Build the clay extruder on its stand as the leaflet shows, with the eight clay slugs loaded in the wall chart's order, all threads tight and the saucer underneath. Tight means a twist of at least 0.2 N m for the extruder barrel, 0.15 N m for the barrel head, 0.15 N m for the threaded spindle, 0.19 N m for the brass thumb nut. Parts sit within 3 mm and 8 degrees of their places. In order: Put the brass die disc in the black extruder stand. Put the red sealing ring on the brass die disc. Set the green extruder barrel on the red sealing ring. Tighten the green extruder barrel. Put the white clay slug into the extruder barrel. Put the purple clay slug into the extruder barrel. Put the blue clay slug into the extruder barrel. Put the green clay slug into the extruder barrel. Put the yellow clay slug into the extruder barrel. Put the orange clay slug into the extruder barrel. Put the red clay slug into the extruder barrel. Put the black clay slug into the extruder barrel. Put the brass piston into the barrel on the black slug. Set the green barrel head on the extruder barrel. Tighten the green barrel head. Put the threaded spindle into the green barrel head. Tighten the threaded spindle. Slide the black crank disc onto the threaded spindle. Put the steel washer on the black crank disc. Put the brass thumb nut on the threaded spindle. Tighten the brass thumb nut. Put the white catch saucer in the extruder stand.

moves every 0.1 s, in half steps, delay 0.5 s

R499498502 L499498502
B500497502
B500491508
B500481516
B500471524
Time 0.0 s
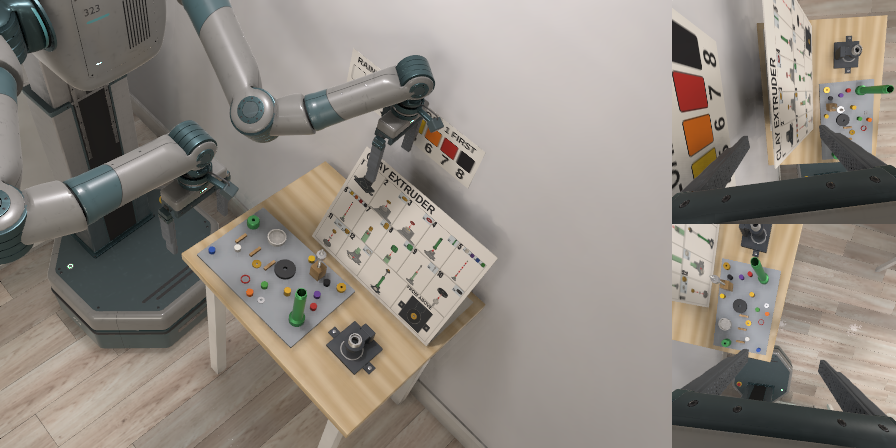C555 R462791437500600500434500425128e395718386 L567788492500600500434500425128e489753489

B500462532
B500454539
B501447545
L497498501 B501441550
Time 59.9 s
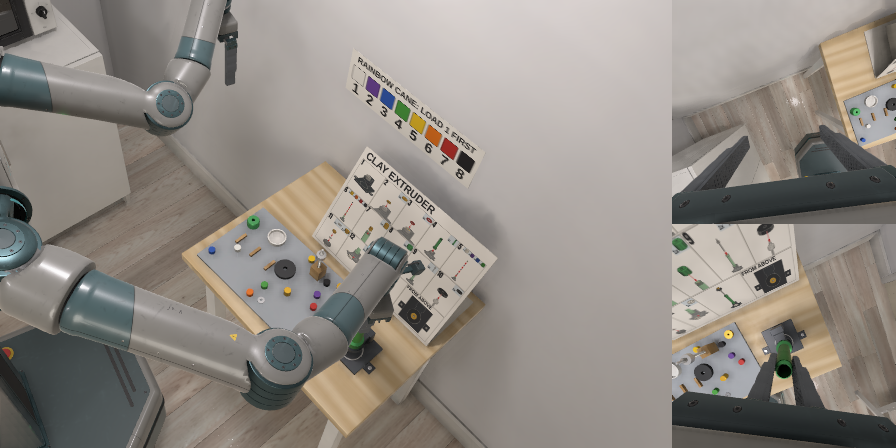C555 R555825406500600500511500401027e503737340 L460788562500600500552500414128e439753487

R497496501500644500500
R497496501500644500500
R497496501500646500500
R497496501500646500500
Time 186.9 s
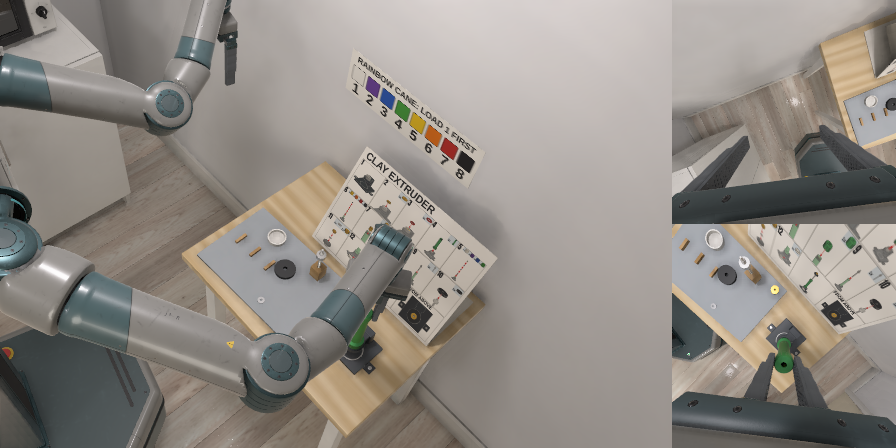C555 R555815406500600500599500484033e503738339 L460788562500600500552500414128e439753487

R497496501500388500500
R498496499500362500500
R498496499500352500500
R496496498500350500500
R496496500500350500500
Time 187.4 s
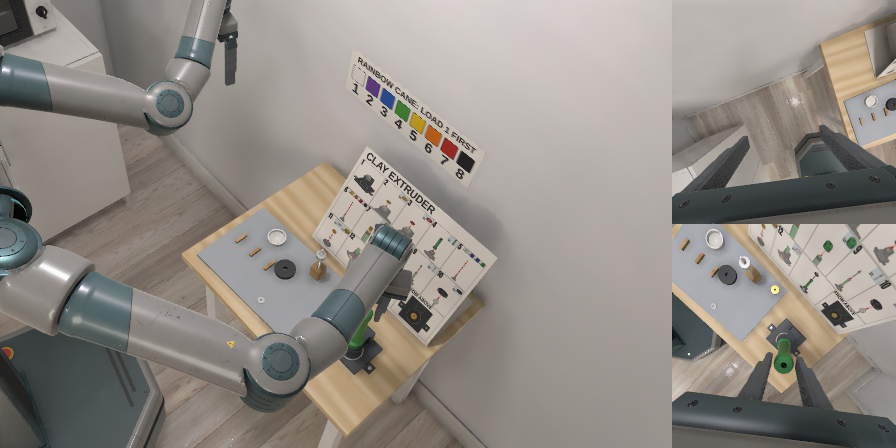C555 R555815406500600500599500486042e503738339 L460788562500600500552500414128e439753487

R496496500500348500500
R497496501500348500500
R497496501500348500500e504490509
R497496501500348500500
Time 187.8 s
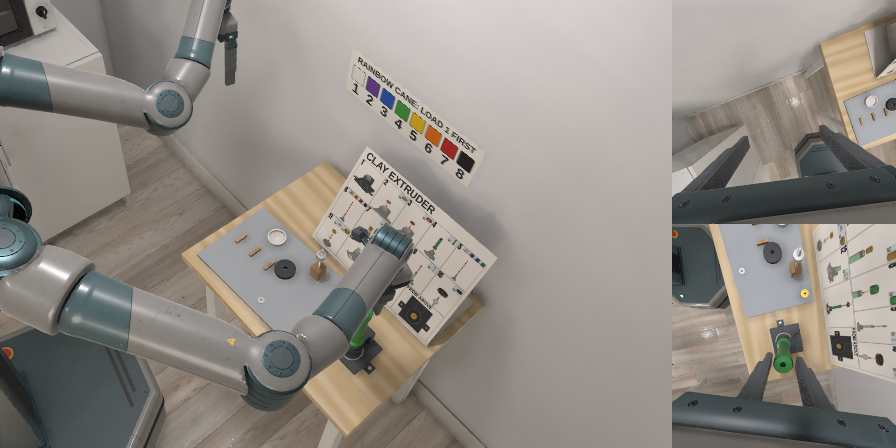C555 R555815406500600500581500558042e503736339 L460788562500600500552500414128e439753487

R497496501502348501500
R497496501502348501500
R496498500500348500500
R497496501500348500500
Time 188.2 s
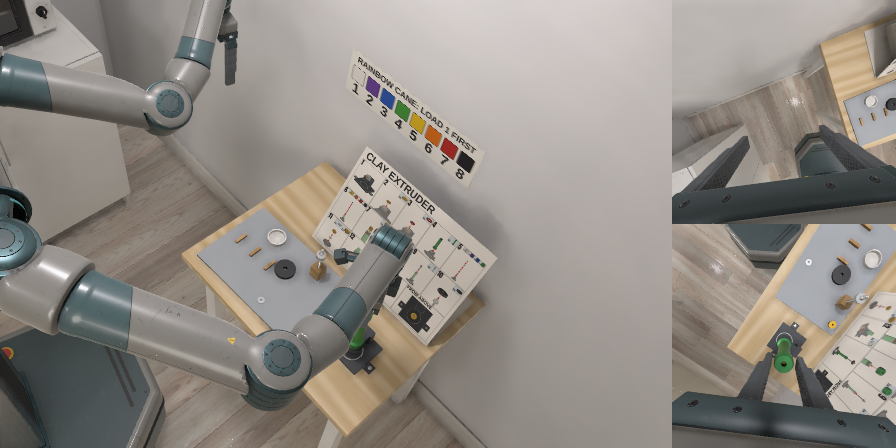C555 R555815406500600499512501599042e503736339 L460788562500600500552500414128e439753487

R497496501500348500500
R497496501500348500500
R497498501500348500500
R497498501500348500500
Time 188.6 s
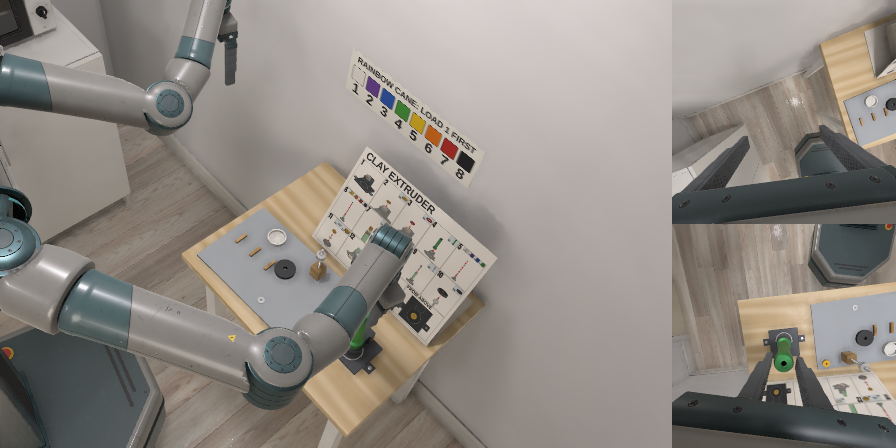C555 R555815406500600500435500576042e503734339 L460788562500600500552500414128e439753487

R497496501500350500500e504492509
R497496501500350500500
R496496500500348500500
R496498500499348502500
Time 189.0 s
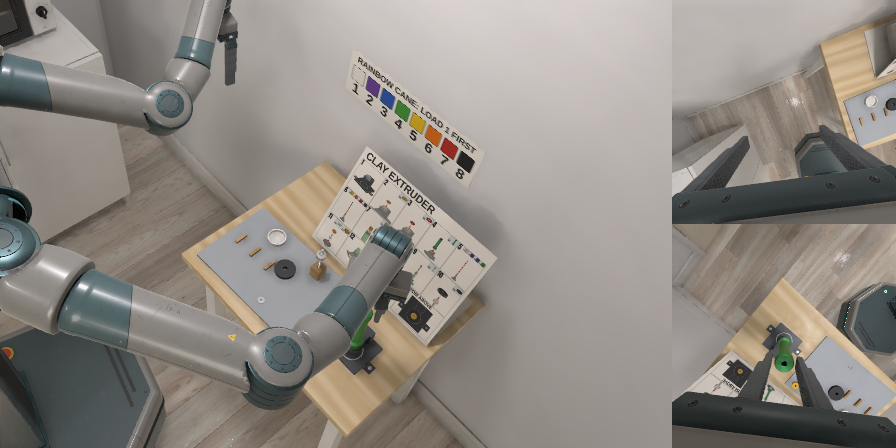C555 R555815406500600500400500503042e503734339 L460788562500600500552500414128e439753487

R496498500499348502500
R497498501500348500500
R497496501500366500500
R497496501500408500500
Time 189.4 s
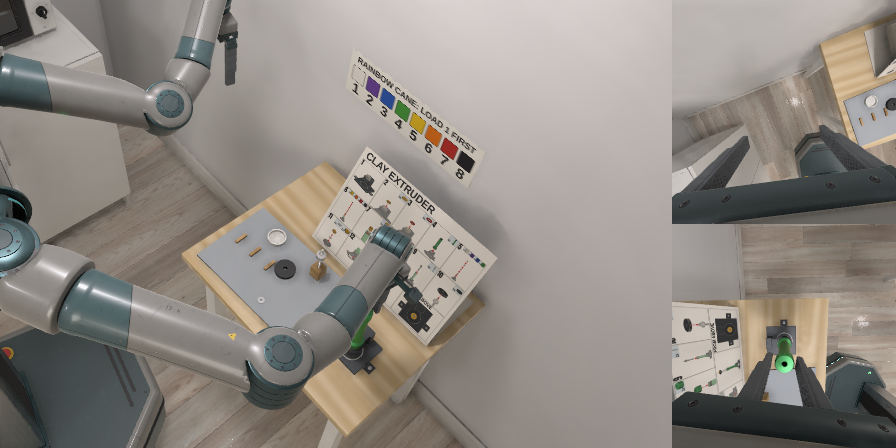C555 R555815406500600500430500428042e504732339 L460788562500600500552500414128e439753487

R497496501500452500486
hold
hold
hold
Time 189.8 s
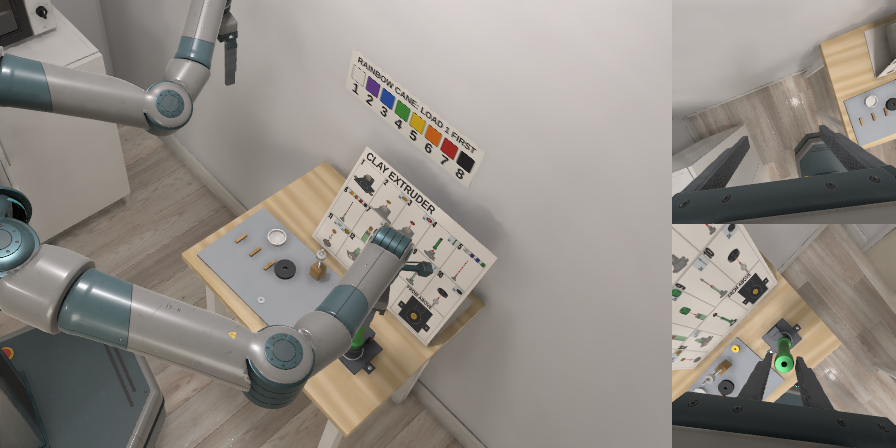C555 R555815406500600500506500400042e504732339 L460788562500600500552500414128e439753487

R497498501498516499500
R497498501498558499494
R497498501500600500500e501502507
R497498501500630500500
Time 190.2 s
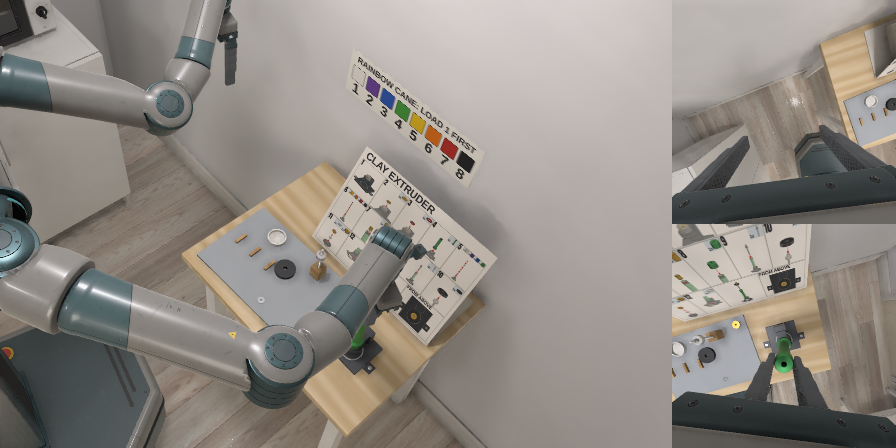C555 R555815406500600500535500406033e504732339 L460788562500600500552500414128e439753487

R497498501500642500500
R497498501500646500500
R497498501501646498500
R497498501499648497500
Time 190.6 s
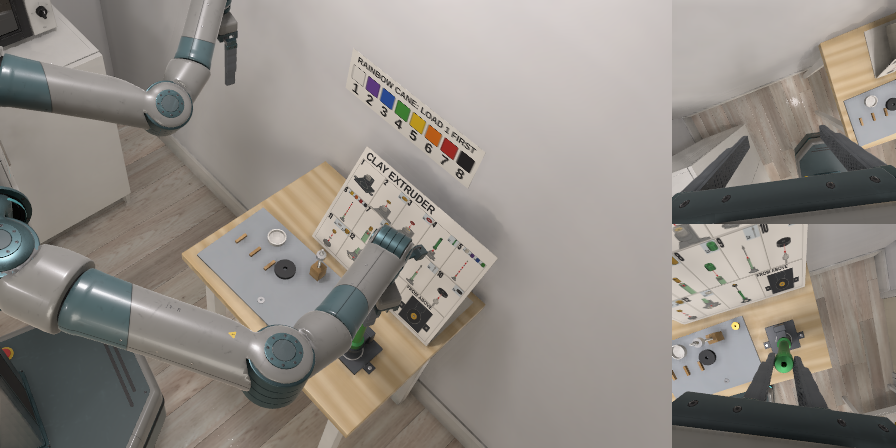C555 R555815406500600500521500402033e504732339 L460788562500600500552500414128e439753487

R497498501498648499500
R496498503500648500500e501502507
R496498503501648498500
R496498503501648498500
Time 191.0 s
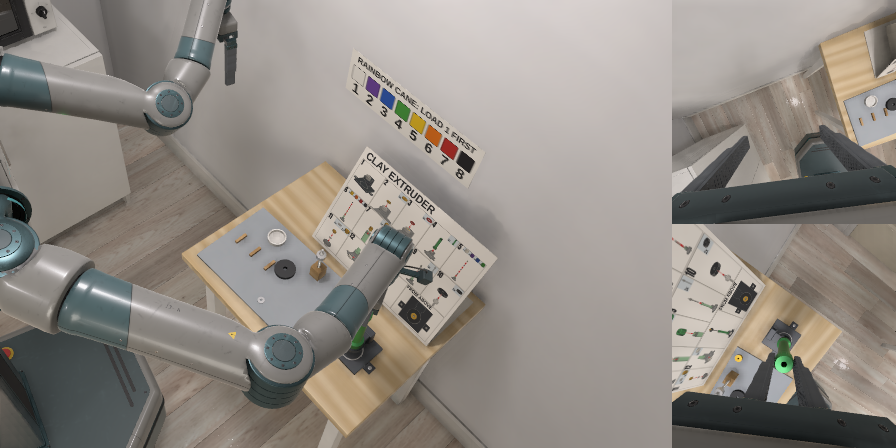C555 R555815406500600500447500415033e504733339 L460788562500600500552500414128e439753487

R496498503501648498500
R497498501501646498500
R497498501501646498500
R499498502501646498500
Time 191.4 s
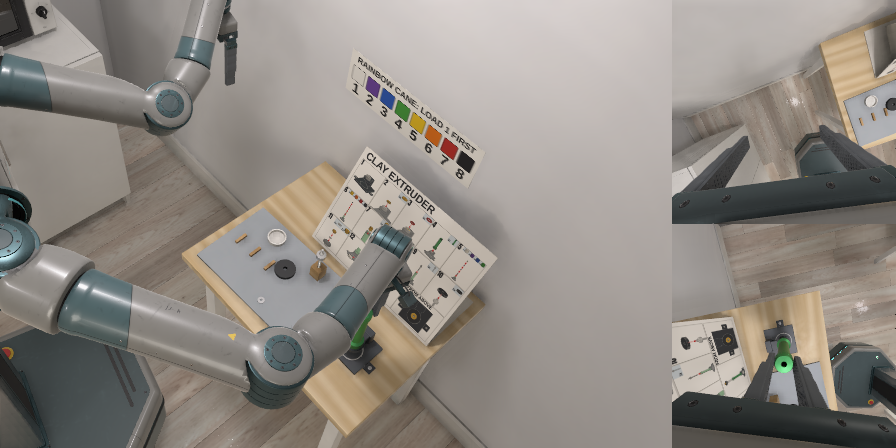C555 R555815406500600499405500470033e503733339 L460788562500600500552500414128e439753487

R499498502500648500500
R499498502500648500500
R499498502498648499500e500506509
R499498502498648499500
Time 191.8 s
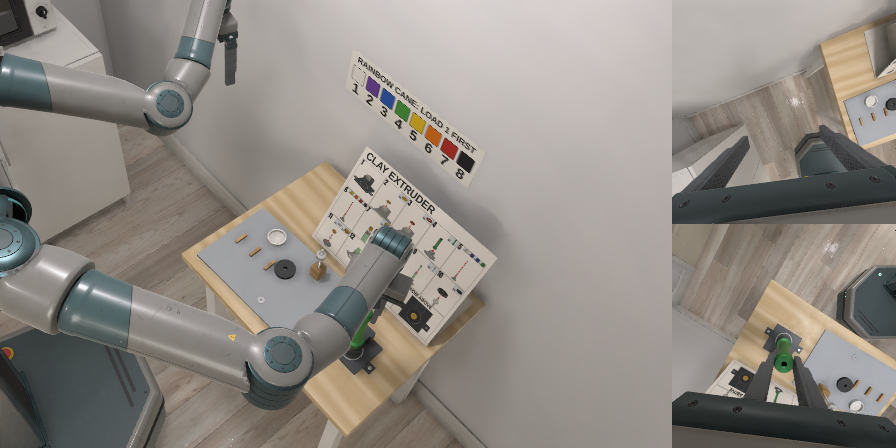C555 R555815406500600500417500556033e503734339 L460788562500600500552500414128e439753487

R499498502499648497500
R497498501499648497500
R497496501499648497500
R497496501500648500500
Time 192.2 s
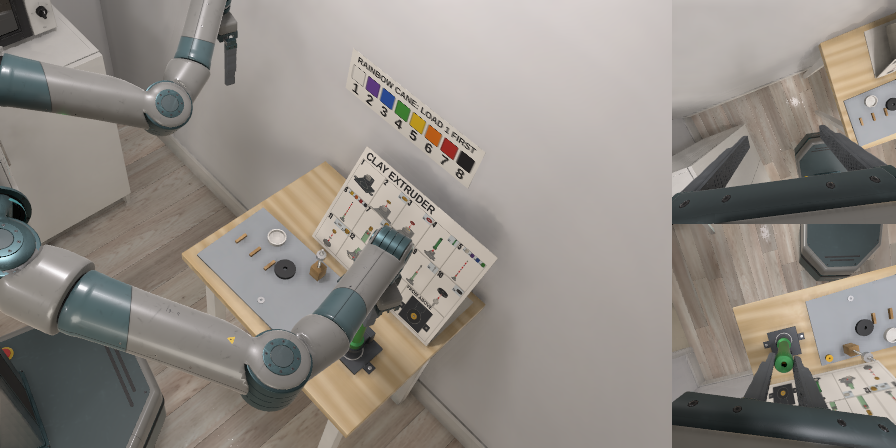C555 R555815406500600500473500596033e503735339 L460788562500600500552500414128e439753487

R497496501500648500500e501504507
R497496501501648498500
R497496501501630498500
R497496501500590500500
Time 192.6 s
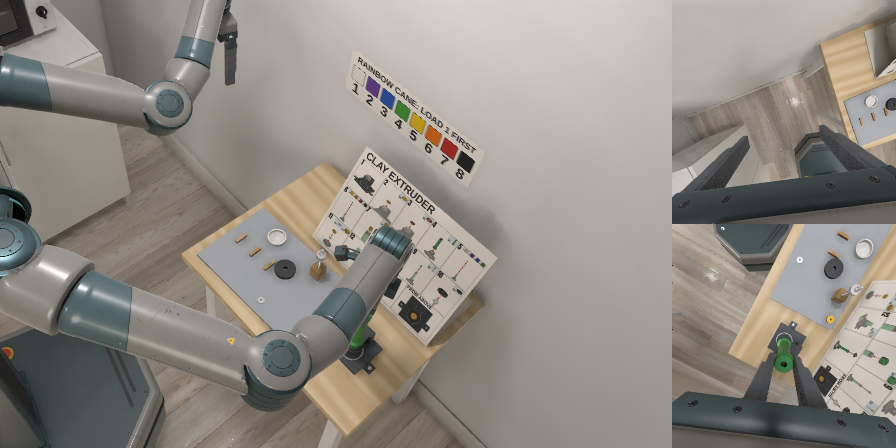C555 R555815406500600500551500586033e503736339 L460788562500600500552500414128e439753487

hold
hold
hold
hold
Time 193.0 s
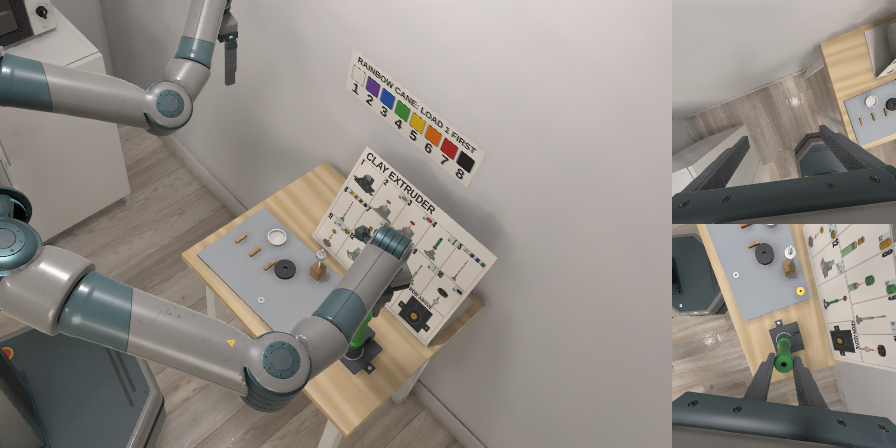C555 R555815406500600500599500512033e503737339 L460788562500600500552500414128e439753487

R497496501500500500510
R497496501500500500509
R497498501500498500500
R497498501500462500500
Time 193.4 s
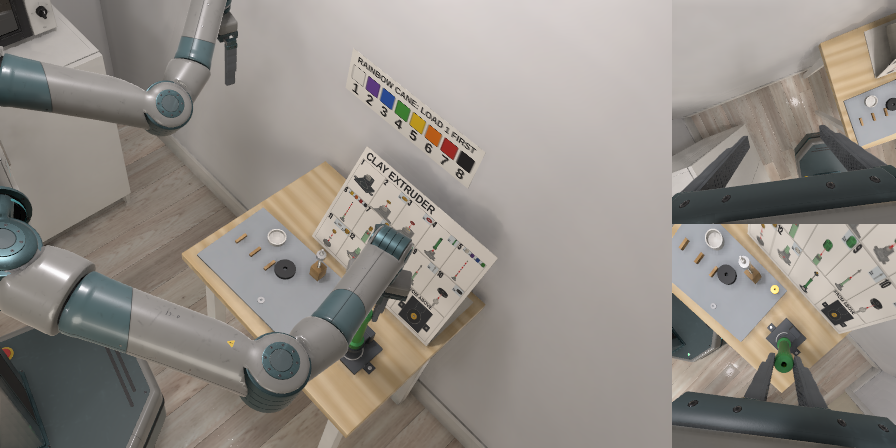C555 R555815406500600500599500483033e503738339 L460788562500600500552500414128e439753487

R497498501500418500500
R497498501500378500500
R497496501500358500500
R496496500500352500500
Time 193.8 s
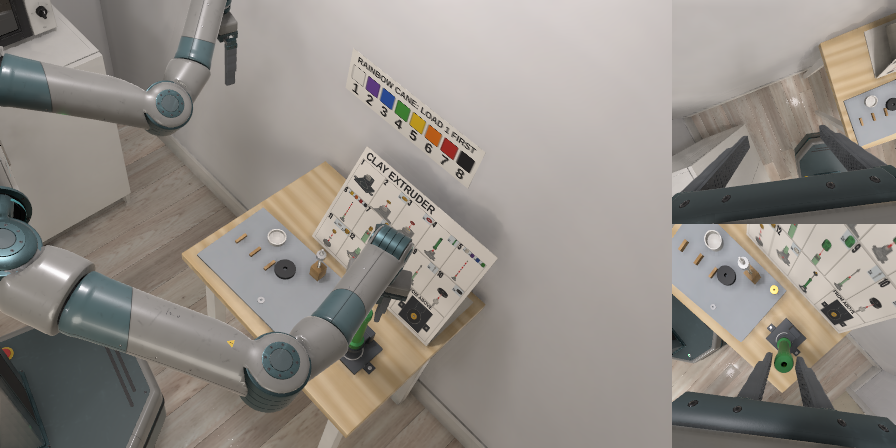C555 R555815406500600500599500483042e503738339 L460788562500600500552500414128e439753487

R496496498500350500500
R496498498500348500500
R497498501500348500500e502490505
R497498501500348500500
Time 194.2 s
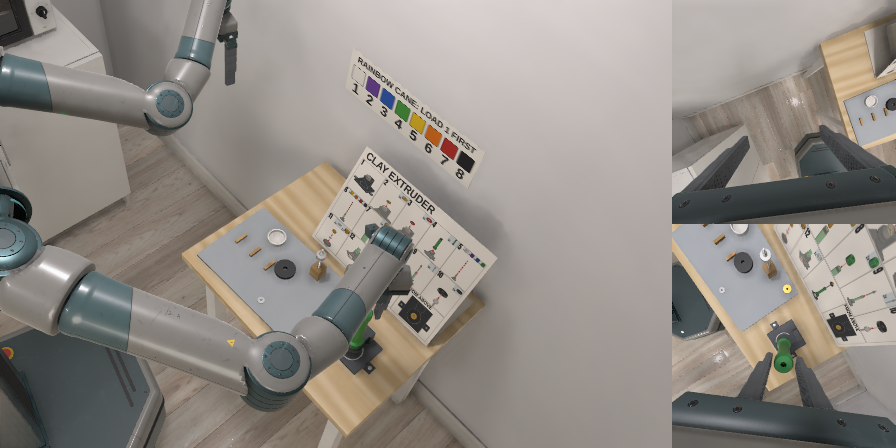C555 R555815406500600500597500526042e503737339 L460788562500600500552500414128e439753487

R497496501500348500500
R497496501500348500500
R497496501500348500500
R497498501500348500500
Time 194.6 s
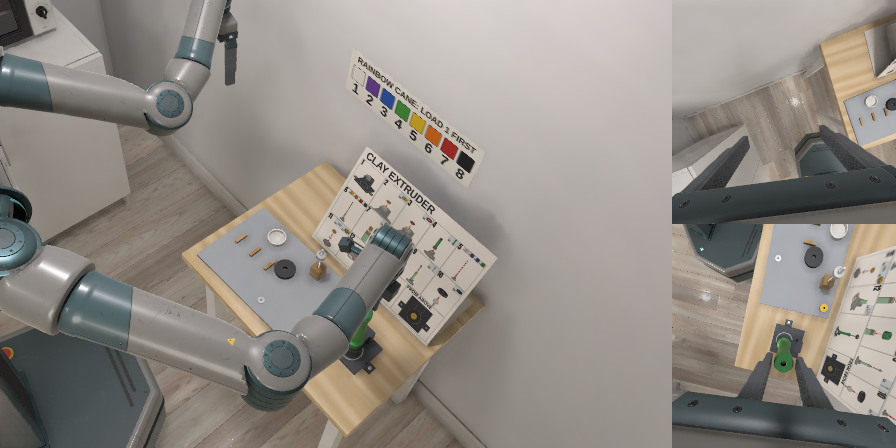C555 R555815406500600500556500583042e503736339 L460788562500600500552500414128e439753487

R496498500500348500500
R496498500500348500500
R496496500500348500500
R497496501499348502500
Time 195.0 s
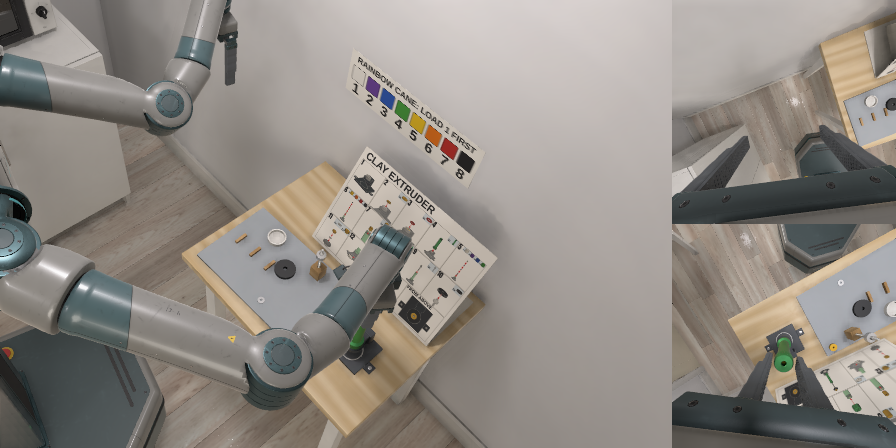C555 R555815406500600500476500597042e503735339 L460788562500600500552500414128e439753487

R497496501499348502500e506492514
R497498501499350502500
R497498501500350500500
R497498501500348500500
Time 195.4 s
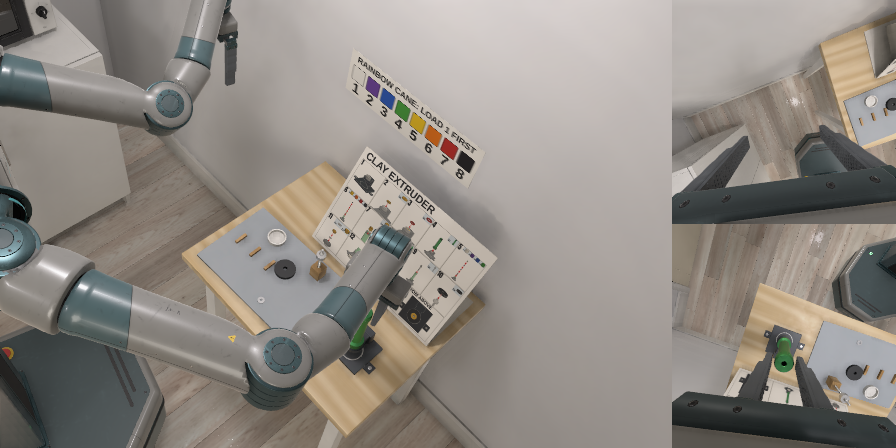C555 R555815406500600500412501548042e503734339 L460788562500600500552500414128e439753487

R497496501500348500500
R497496501500348500500
R497496501499348502500
R497498501499348502500
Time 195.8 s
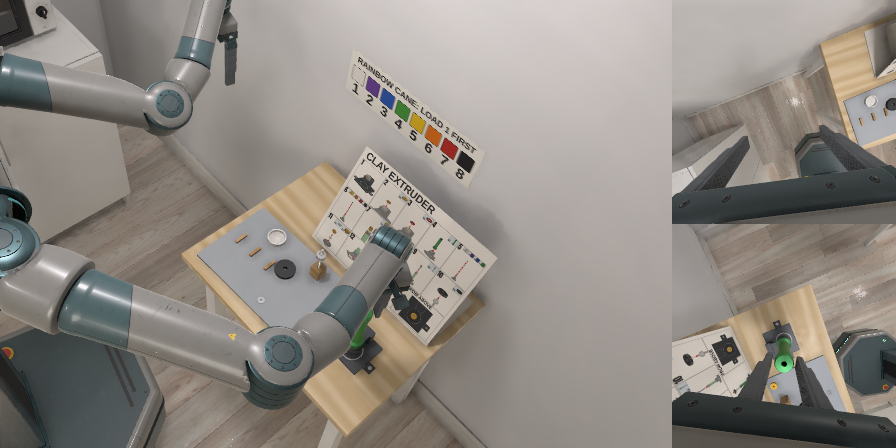C555 R555815406500600500406500467042e504733339 L460788562500600500552500414128e439753487

R497498501500378500500
R496498500500422500486
hold
hold
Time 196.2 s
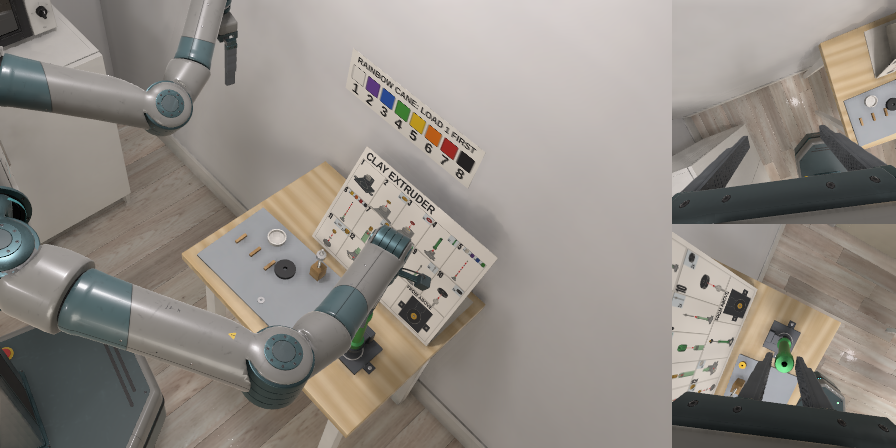C555 R555815406500600500460500408042e504732339 L460788562500600500552500414128e439753487

hold
R497496501500500500493
R497496501500528500504
R497496501500574500500e501500507
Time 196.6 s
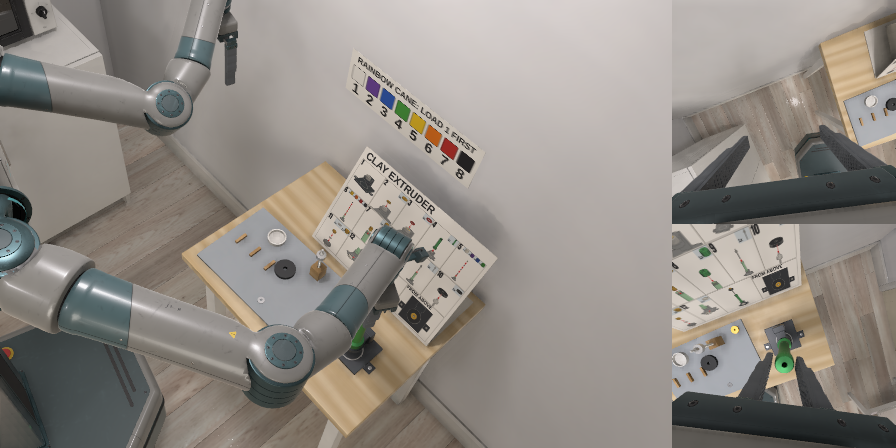C555 R555815406500600500529500404033e504732339 L460788562500600500552500414128e439753487

R497496501500616500500
R497496501500640500500
R497496501500648500500
R496496503500650500500
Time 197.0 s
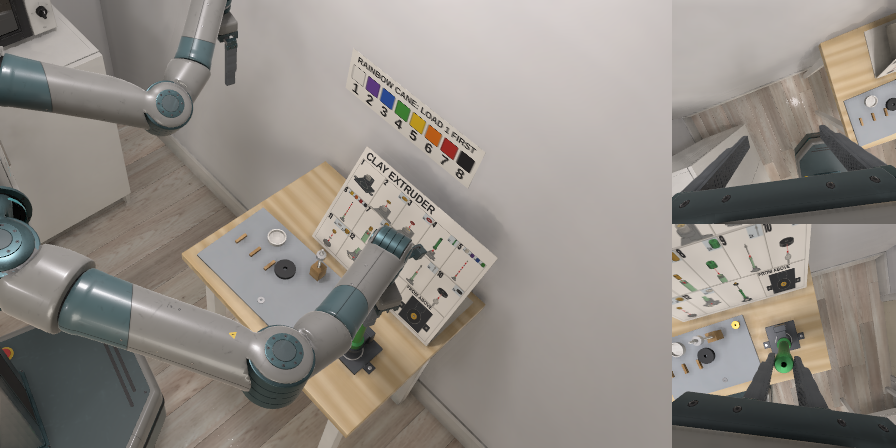C555 R555815406500600500534500406034e504732339 L460788562500600500552500414128e439753487

R496496503500650500500
R496496503498652499500e502502510
R496496503498652499500
R496496503501652498500
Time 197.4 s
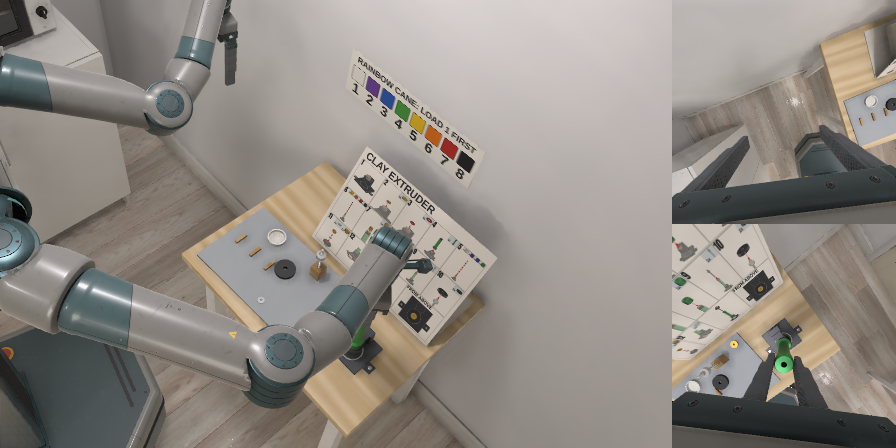C555 R555815406500600500486500401034e504732339 L460788562500600500552500414128e439753487

R496496503501652498500
R496496503501652498500
R496496503501652498500
R498496504501652498500
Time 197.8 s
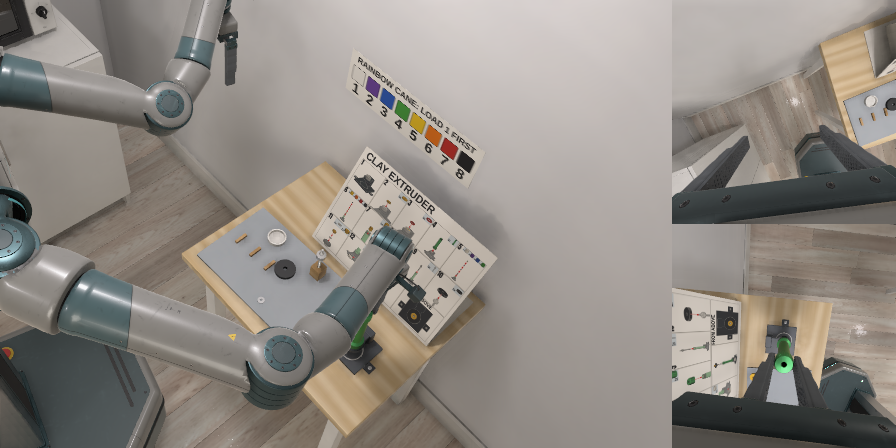C555 R555815406500600500418500443034e503733339 L460788562500600500552500414128e439753487

R498496504501652498500
R499496502501652498500e503504508
R499496502499652497500
R499496502499652497500
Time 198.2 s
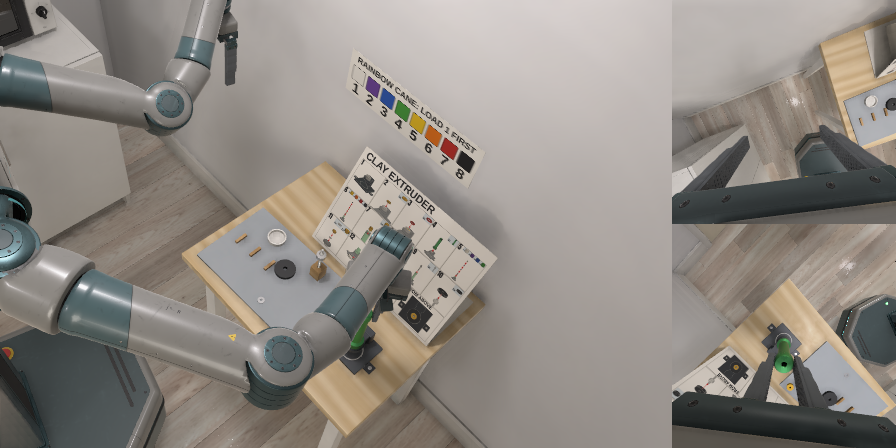C555 R555816406500600500405500533034e503734339 L460788562500600500552500414128e439753487

R499496502499652497500
R499496502501652498500
R499496502500652500500
R499496502500652500500
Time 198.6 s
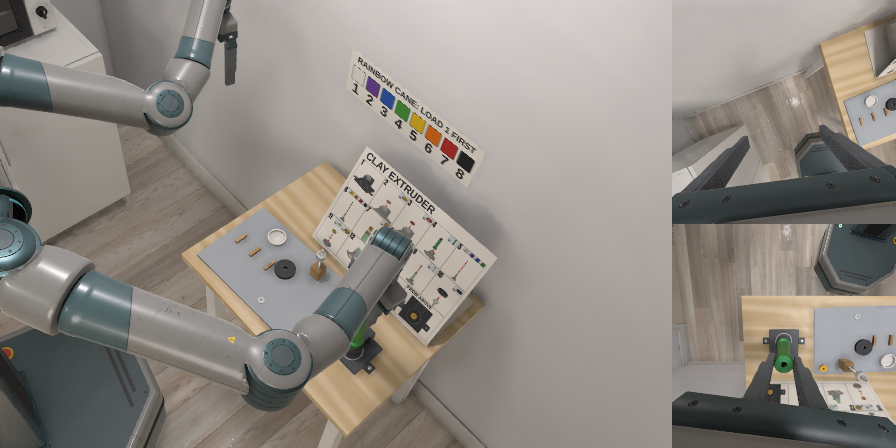C555 R555816406500600500460500592034e503735339 L460788562500600500552500414128e439753487

R499496502500652500500
R497496501499652497500e501504507
R497496501499652497500
R497496501498630499500
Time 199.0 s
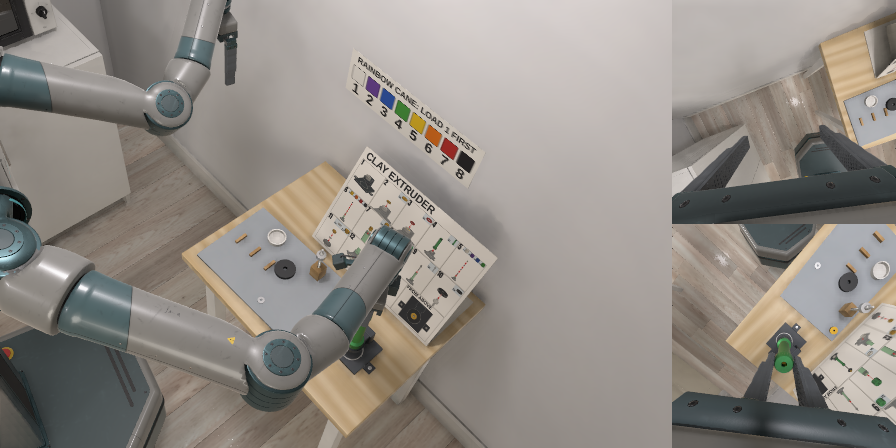C555 R555816406500600500541500591034e503736339 L460788562500600500552500414128e439753487

R497496501500588500500
hold
hold
hold
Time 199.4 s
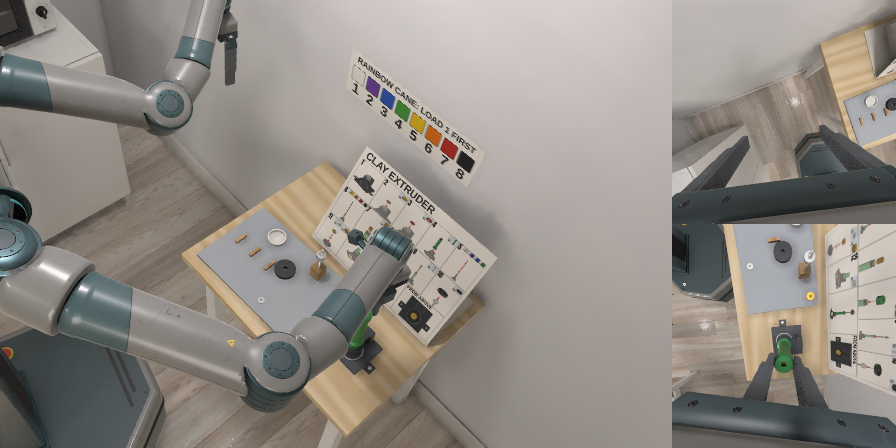C555 R555816406500600500595500531034e503737339 L460788562500600500552500414128e439753487

hold
R497496501500500500510
R497496501500500500509
hold
